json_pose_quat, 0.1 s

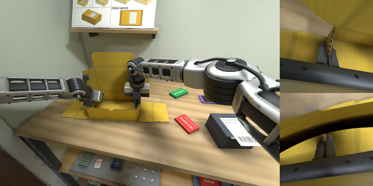R 560 11 834, 8 0 -100, -8 -100 0, 2. L 608 227 819, 62 -5 -79, -8 -100 0, 2. Base. Head 0 34. Camera 124 -1 1198, 83 0 -56, 0 -100 0
{"right": {"position": [0.560, 0.011, 0.834], "rotation": [0.000, 0.998, -0.041, 0.038], "gripper": 0.002}, "left": {"position": [0.608, 0.227, 0.819], "rotation": [0.014, 0.944, -0.039, 0.327], "gripper": 0.002}, "base": [0.000, 0.000, 0.000], "head": [-0.001, 0.594]}

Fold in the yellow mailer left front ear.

{"right": {"position": [0.559, 0.008, 0.812], "rotation": [0.004, 0.999, -0.042, 0.024], "gripper": 0.000}, "left": {"position": [0.606, 0.229, 0.802], "rotation": [0.015, 0.942, -0.040, 0.332], "gripper": 0.000}}
